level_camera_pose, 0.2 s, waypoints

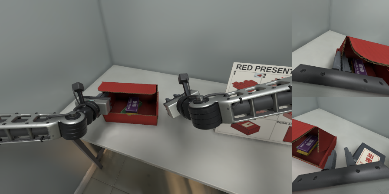R 108 329 337, -14 56 81, 89 -29 35, 26. L -178 332 371, 9 30 95, 100 0 -9, 2. Base. Head 3 43. Camera 465, 0 69 73, 100 0 0
R527582334486556581589471535026 L455583343509530595600500491002 B500500500 E500500

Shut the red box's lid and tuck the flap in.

R530576338483572568574464557026 L455583342509530595600500491000
